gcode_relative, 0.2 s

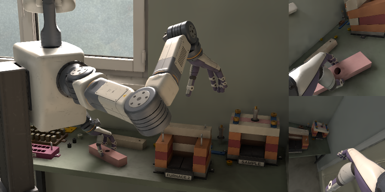R 420 -381 491, 0 0 -100, 100 0 0, 96, tips 15 -12 123, 21 106 124, 4 106 125, -13 107 122, -28 104 102. L 379 247 32, 5 -22 -97, -98 -20 0, 48, tips 15 -16 124, 23 -78 125, 6 -78 125, -10 -43 56, -22 -42 51. Base. Camera -459 -1431 896, 50 81 -30, 85 -53 0

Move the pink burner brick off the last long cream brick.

T2 G91 G1 X0.1 Y-0.1 Z-1.4 A0.0 B0.0 C0.0 S33.0
T2 M100 (thumb) -2.7 19.2 9.4
T2 M100 (index) 1.3 -10.2 3.4
T2 M100 (middle) 0.6 -11.0 4.5
